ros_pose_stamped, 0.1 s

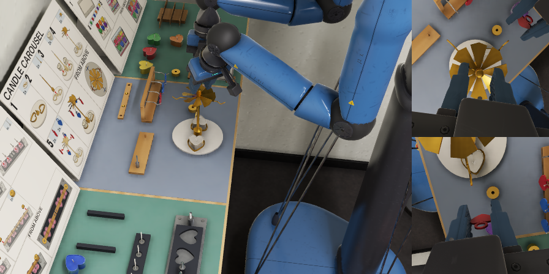R 423 -112 948, 2 24 -97, 100 0 2, 28. L 417 2 1010, 26 -36 -90, -81 -58 0, 30. Base. Camera 296 1131 1954, 6 -71 -70, -99 -12 3
right_pose: {position: {x: 0.4229, y: -0.1116, z: 0.9481}, orientation: {x: -0.701, y: -0.702, z: -0.095, w: 0.079}}
right_gripper: {position: 0.0278}
left_pose: {position: {x: 0.4174, y: 0.0024, z: 1.0105}, orientation: {x: 0.866, y: -0.447, z: 0.200, w: 0.102}}
left_gripper: {position: 0.0300}
base: {forward: 0.0000, left: 0.0000, turn_left: 0.000}

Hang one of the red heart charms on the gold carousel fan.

right_pose: {position: {x: 0.4217, y: -0.0865, z: 0.9496}, orientation: {x: -0.701, y: -0.702, z: -0.094, w: 0.087}}
right_gripper: {position: 0.0253}
left_pose: {position: {x: 0.4152, y: 0.0199, z: 1.0266}, orientation: {x: 0.882, y: -0.419, z: 0.195, w: 0.090}}
left_gripper: {position: 0.0400}
base: {forward: -0.0002, left: 0.0001, turn_left: 0.000}
